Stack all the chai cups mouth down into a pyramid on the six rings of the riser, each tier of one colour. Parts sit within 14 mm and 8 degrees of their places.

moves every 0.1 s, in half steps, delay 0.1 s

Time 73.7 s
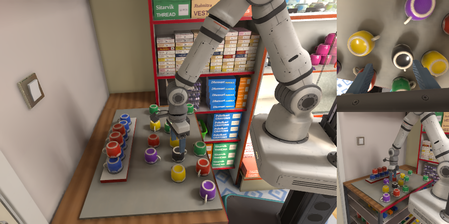C532 R506629397499600500464500593068e557493401

R594532452500514500500
R574524463497512499500
R550516473497510499500
R527508485
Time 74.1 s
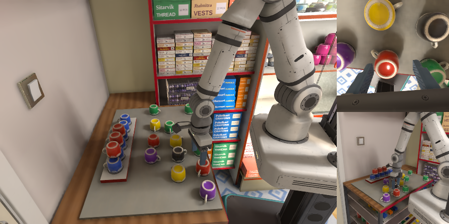C532 R525635387499600500475500597068e561491394

hold
R502500499
hold
hold
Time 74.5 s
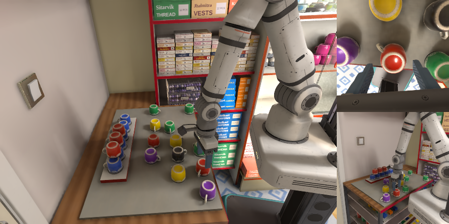C532 R527636386500600499477500597068e561491394

R500512500
R500524500
R500536500
R500540500
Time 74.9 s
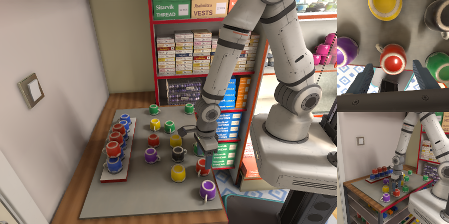C532 R527638386500600499476501597068e559493393

R500532500
R500522500
hold
hold
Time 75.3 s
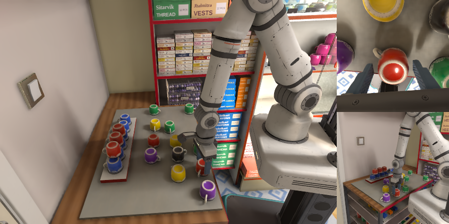C532 R527645386500600499476501597068e553497392

hold
R500500500500500500476
hold
hold
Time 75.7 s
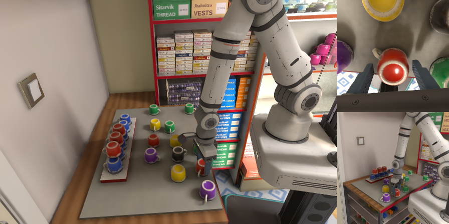C532 R527645386500600499476501597058e552498392

hold
hold
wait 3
R500484500
R499466503
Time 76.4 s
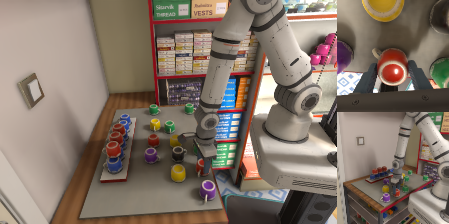C532 R527645386500600499476501597053e552498392

R486448515500506500500
R471442528500512500500
R451438543500518500500
R440440554502520499500
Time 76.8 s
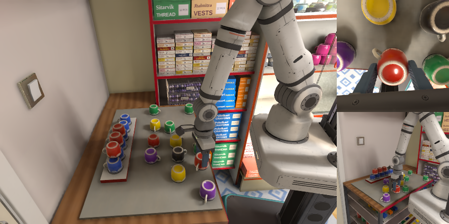C532 R524635389500600499481501598053e561491397

R426444564502524499500
R418450571502528499500
R412458578500532500500
R410466578501532502500
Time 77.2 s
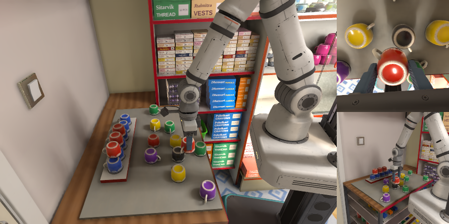C532 R509624402500600500499500600053e562490405

R407474577501534502500
R407478575503534501500
R405482576500534500500
R403484576500534500500
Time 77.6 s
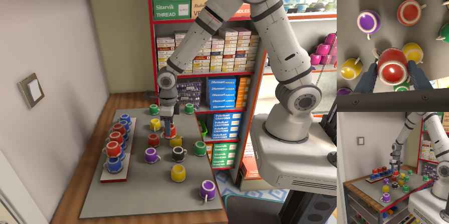C532 R493619416500600500520500598053e556494410

R400488575500536500500
R399492571503534501500
R398494567501532502500
R397498564501530502500
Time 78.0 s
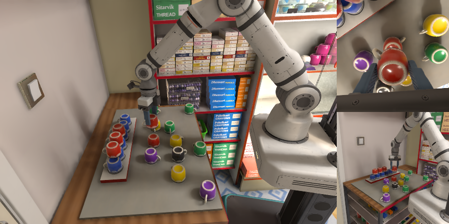C532 R471617432500600500545500589053e543505419

R393502558501528502500
R392506550500526500500
R399510538501522502500
R411516525501518502500
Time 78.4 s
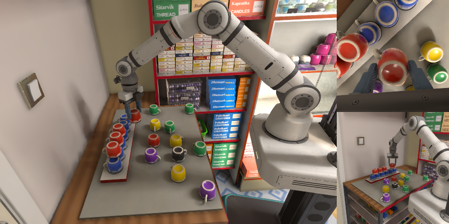C532 R452617443500600500559500580053e533517423

R431520508501512502500
R450522495501508502500
R472514492
hold
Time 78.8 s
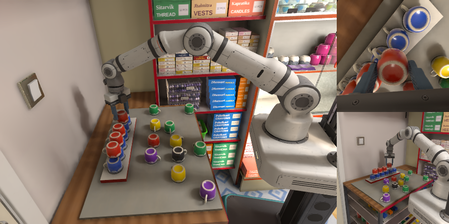C532 R437621445500600500567500574053e522534425

R500498500500500500500
hold
hold
R500510500
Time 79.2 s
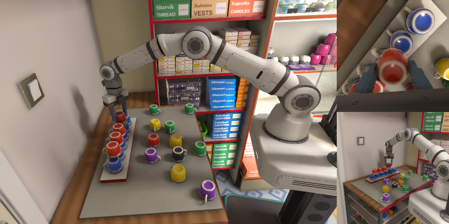C532 R436621445500600500568500574053e522535425

R502520499
R499528498
R499526498
R500520500
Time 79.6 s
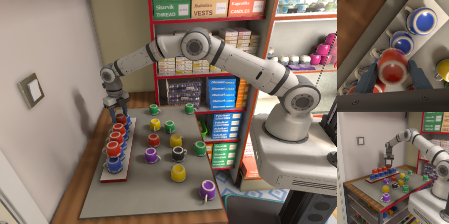C532 R436626445500600500567500574053e521537425

R502512499500500500511
hold
R502502499
hold
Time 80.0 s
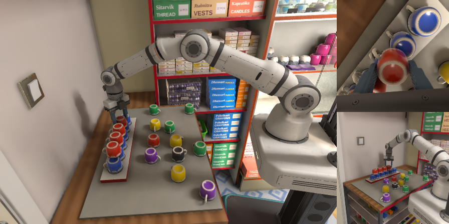C532 R436628445500600500567500574062e521537425

hold
hold
R500476500
R502454499
R509440497
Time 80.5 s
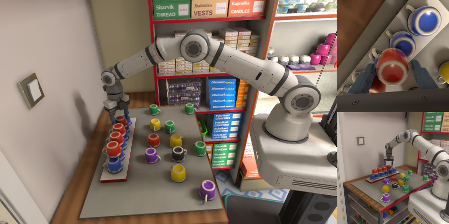C532 R436627445500600500567500574064e521537425

R524446490500500500504
R547462482500498500500
R568480477500496500500
R588502473500492500500
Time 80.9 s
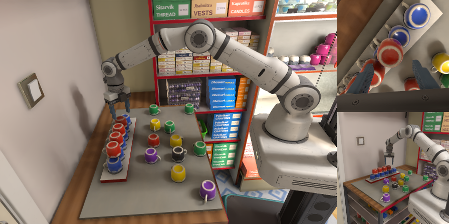C532 R440617443500600500567500574068e526527424

R593522469500492500500
R596544464499490498500
R592558461499490498500
R584566462499490498500
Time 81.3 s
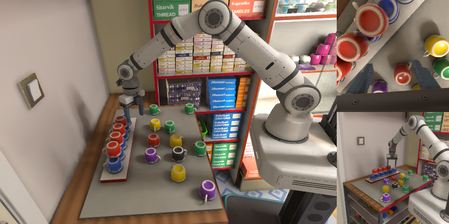C532 R458620437499600500563500578068e535513421

R573564465500492500500
R554554474500494500500
R538540481500494500500
R520522489
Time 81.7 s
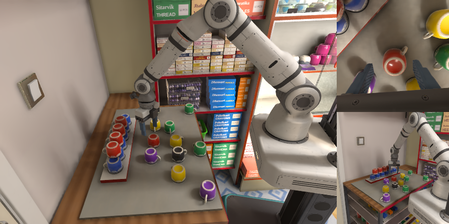C532 R473633430499600500558500581068e538510418

hold
hold
hold
R500512500
R500524500
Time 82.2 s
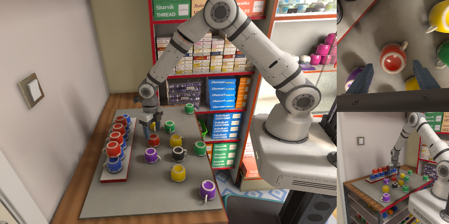C532 R475636429500600500557500582068e538510418

R500536500
R500538500
R500530500
R500520500
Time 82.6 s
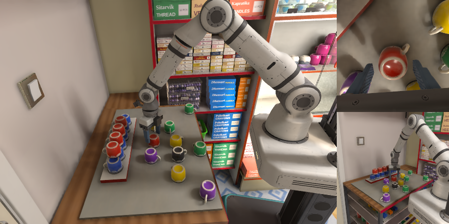C532 R475643429500600500557500582068e534514419

R500508500
hold
hold
R500500500500502500476
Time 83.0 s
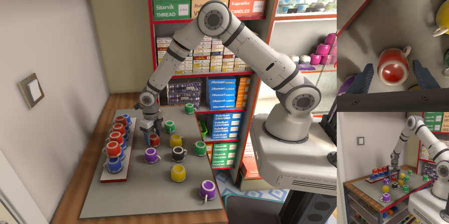C532 R475645429500600500557500582068e534515419

hold
hold
hold
hold
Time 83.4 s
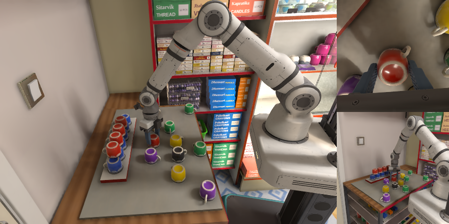C532 R475645429500600500558500582053e533515419

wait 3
R500482500
R497462503500494500500
R483438525500470500500
R464428552500444500500
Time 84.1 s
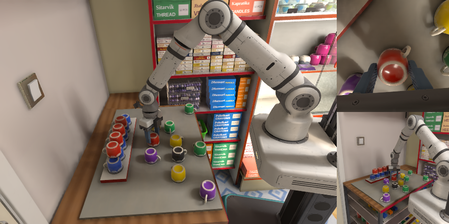C532 R475642429500600500557500582053e535513418

R449426574500428500500
R441432583500422500500
R434446587500420500500
R428458587500420500500
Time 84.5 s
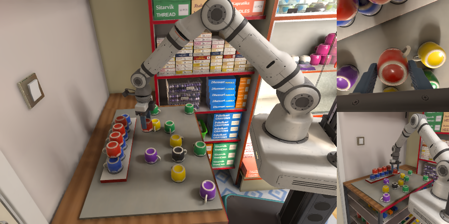C532 R466628442500600500516500599053e537512424

R422472583500420500500
R418478571501420502500
R415490549501422502500
R417496529501428502500
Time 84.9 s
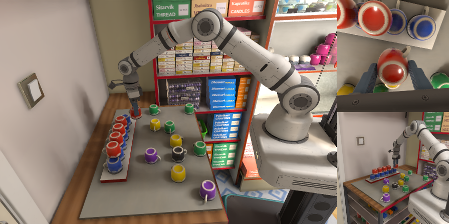C532 R451621458500600499462501592053e531523432

R429504507503444501500
R446504495501462502500
R470502491501480502500
hold
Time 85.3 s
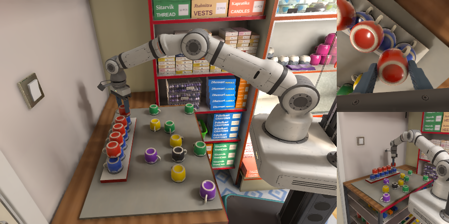C532 R436621461500600500427500569053e521541433

hold
hold
hold
R500510500
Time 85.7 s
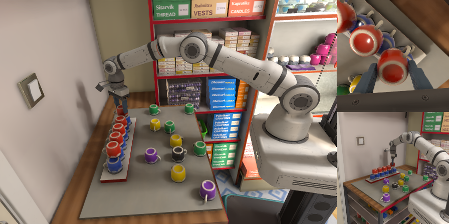C532 R435621461500600500426500568053e522541433

R498522501
R498530501
R498526501
R502520499
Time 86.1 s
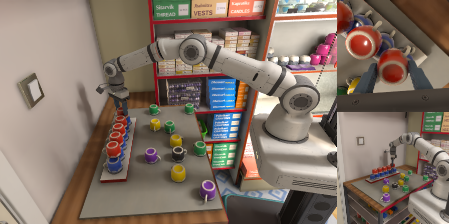C532 R435625461500600500426500568053e521543433

R502512499500500500511
R500506500
R500502500
hold
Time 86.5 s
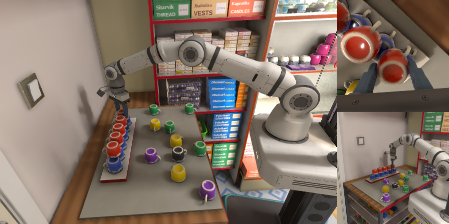C532 R435628461500600500426500568054e520544434

hold
hold
hold
hold
R500480500
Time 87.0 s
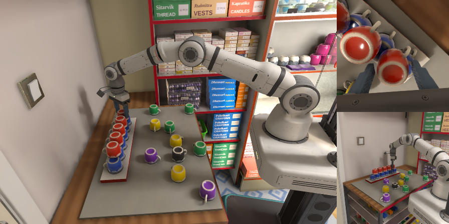C532 R435628461500600500426500568064e520544434

R503464501500502500500
R513450513500506500500
R528454527500510500504
R542464545500514500500
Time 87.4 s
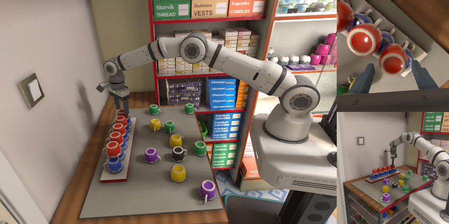C532 R437620463500600500429500570065e523539434

R555480560500518500500
R564500572500520500500
R571514580500518500500
R576528582499516498500
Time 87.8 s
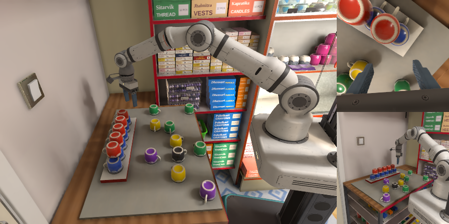C532 R449619476500600500438500579068e530530441

R578538582499512498500
R572544579500508500500
R566546573
R556546562502502499500
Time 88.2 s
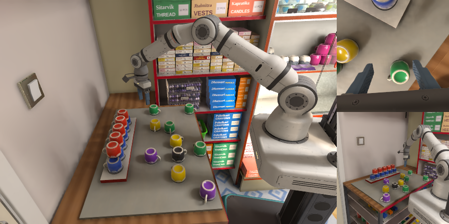C532 R464627492500600500443500582068e536528450

R545544548
R532538534
R522530522500500500500
R510518511
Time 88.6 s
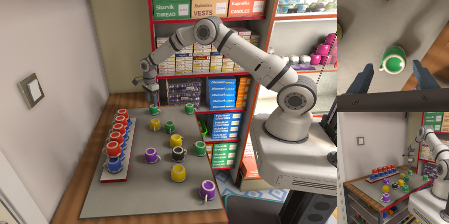C532 R471635500500600500444500583068e537530455

hold
hold
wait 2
R501510497
R501522497
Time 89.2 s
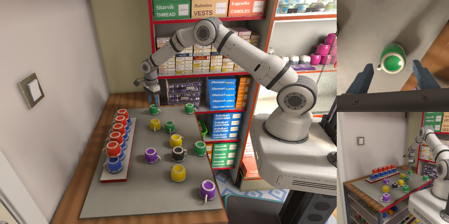C532 R471636500500600500444500583068e537531455

R502536499
R500538500
R500532500
R500520500
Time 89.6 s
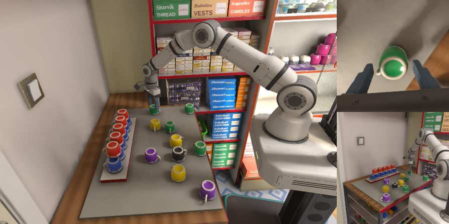C532 R471642500500600500444500583068e536534456

hold
R500502500
R500500500500500500476
hold
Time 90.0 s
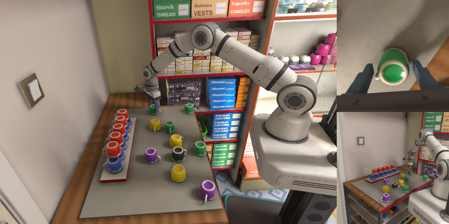C532 R471645500500600500444500583068e535536456

hold
R500498500
hold
hold
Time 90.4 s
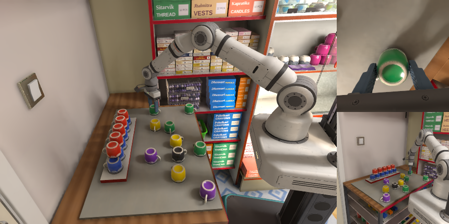C532 R471645500500600500444500583055e535536456

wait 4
R502498499
hold
hold
R500498500
hold
hold
R500482500
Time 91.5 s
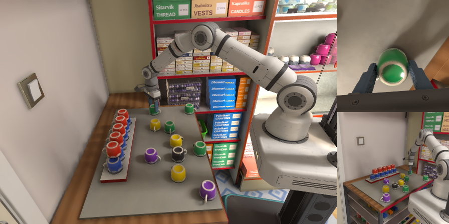C532 R471645500500600500444500583055e535535456

R499464496500504500500
R496446476500522500500
R493440447500542500500
R488432424500562500500
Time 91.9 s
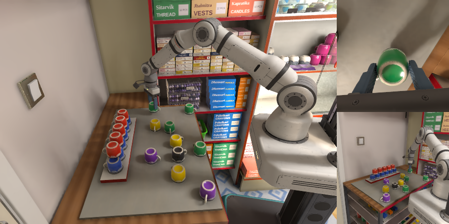C532 R471636496500600500456500590055e537529452

R483432411500574500500
R483438403500578500500
R481446397500580500500
R478452396500580500500
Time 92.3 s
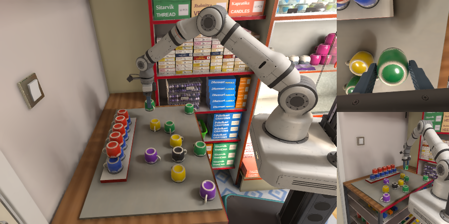C532 R467624477500600501506499600055e539518441

R478456396498580501500
R476462396498580501500
R476468394497580499500
R472472396499580498500
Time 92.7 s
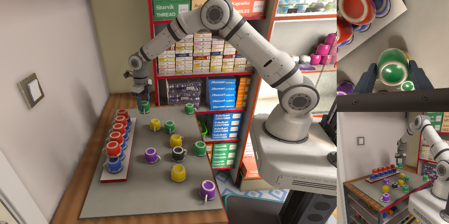C532 R463617459500600500552500585055e539513432

R468474397500580500500
R466474397500580500500
R464478398500580500500
R459484400500580500500
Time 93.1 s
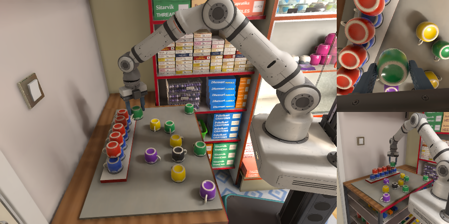C532 R456611435500600500592500540055e537511419

R455486403500580500500
R453488410501580502500
R451490415501578502500
R452494425498572501500
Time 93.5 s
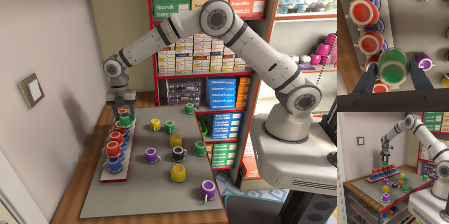C532 R448609419500600501600500493055e534514412

R453496433498564501500
R462498449500550500500
R470498461500536500500
R482498478501520502500
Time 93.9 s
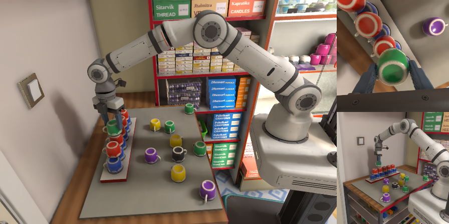C532 R439608407500600500589500454055e528521406

hold
hold
hold
hold
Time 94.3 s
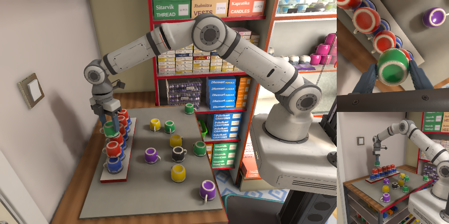C532 R438608405500600500586500449055e527523405

R500512500
R503524501
R503532501
R501528502
R500520500
